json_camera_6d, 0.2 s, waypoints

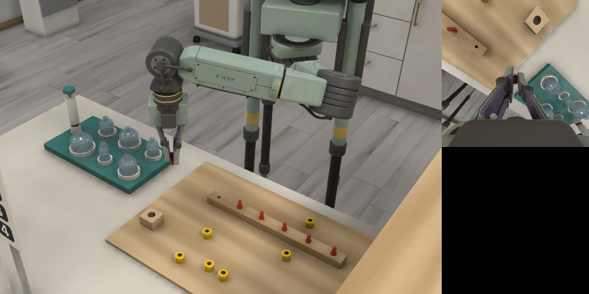R -114 15 1281, 0 81 58, -100 4 -5, 7. Camera 883, 0 -81 -58
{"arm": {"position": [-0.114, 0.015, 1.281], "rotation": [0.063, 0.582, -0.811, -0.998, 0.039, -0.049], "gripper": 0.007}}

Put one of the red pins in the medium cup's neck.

{"arm": {"position": [-0.163, -0.004, 1.293], "rotation": [0.056, 0.581, -0.812, -0.998, 0.033, -0.045], "gripper": 0.005}}
